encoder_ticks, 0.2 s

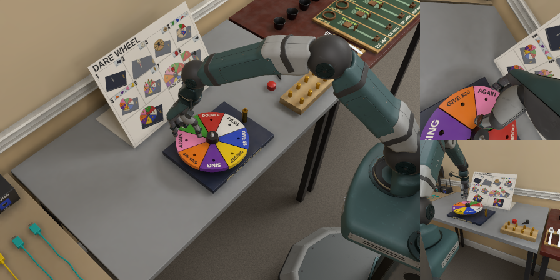R joints -8 39 83 45 3, 638 98 117, -41 -2 -91, 91 8 -41, 43, tips 15 15 124, 15 101 125, 7 43 74. Torso joints 566. Base. Camera 158 861 1224, 29 -55 -78, -88 -47 -1
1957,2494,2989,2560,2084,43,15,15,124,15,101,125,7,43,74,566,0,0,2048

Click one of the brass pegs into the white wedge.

2001,2409,3119,2479,2080,36,15,21,123,15,92,127,7,43,72,566,0,0,2048
